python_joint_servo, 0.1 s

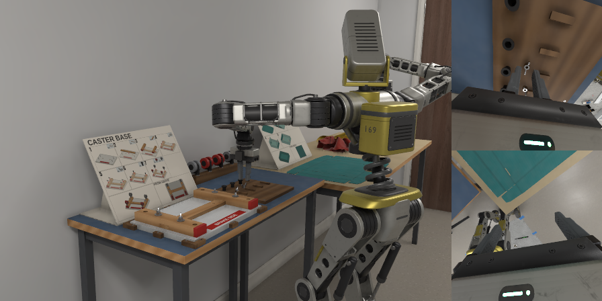R joints 23 109 0 114 -63 103 -156, 292 -408 319, 0 0 -100, 0 -100 0, 110. L joints 87 56 -104 109 83 -75 -15, 413 247 57, 0 0 -100, -93 -37 0, 23. Torso joints 399. Base. Camera -991 1247 506, 82 -53 -19, -54 -84 0
right.servo_j([0.405, 1.908, -0.001, 1.995, -1.102, 1.806, -2.731])
right.gripper.move(0.110)
left.servo_j([1.524, 0.986, -1.807, 1.900, 1.454, -1.316, -0.256])
left.gripper.move(0.023)
torso.move(0.399)
base.move(0.000, 0.000, 0.000)

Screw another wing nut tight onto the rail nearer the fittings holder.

right.servo_j([0.404, 1.908, 0.000, 1.995, -1.102, 1.806, -2.731])
left.servo_j([1.494, 0.977, -1.816, 1.884, 1.430, -1.288, -0.360])
